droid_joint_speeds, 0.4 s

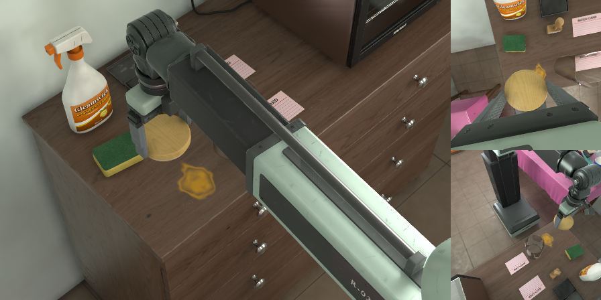R joints 5 180 0 -90 -7, 749 -62 208, 1 0 -100, 4 -100 0, 97. Torso joints 784. Camera 22 426 1311, 45 -40 -80, -68 -74 -2

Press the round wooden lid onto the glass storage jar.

[0.28, 0.037, -0.01, 0.01, 0.01, 0.21, 0.000]
